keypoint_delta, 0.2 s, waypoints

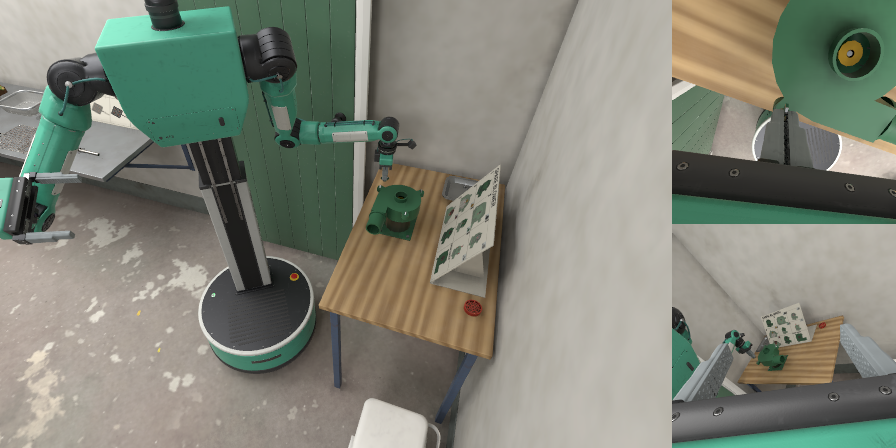R -532 505 551, 98 11 16, 11 40 -91, 110. L 172 952 1182, 1 100 0, -14 0 -99, 2. Base. Camera 1151, -1 72 70, 100 2 0

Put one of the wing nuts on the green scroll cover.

R503499500499501501499501501 L502501500500500505499500496 B501486501
